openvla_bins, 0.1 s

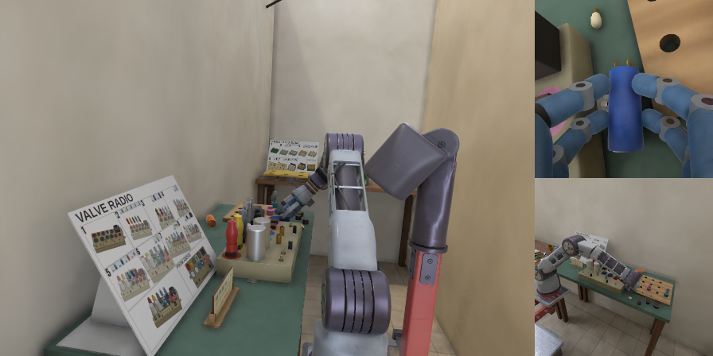R 57 149 1377, -72 69 9, 29 19 94, 17, tips 18 -18 145, 18 15 144, -18 23 146, -18 -21 146. Base. Camera 426, 4 -98 -18

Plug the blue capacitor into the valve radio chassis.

112 122 138 128 128 128 0 128 130 127 128 125 126 128 126 127 128 131 127 128 128 128
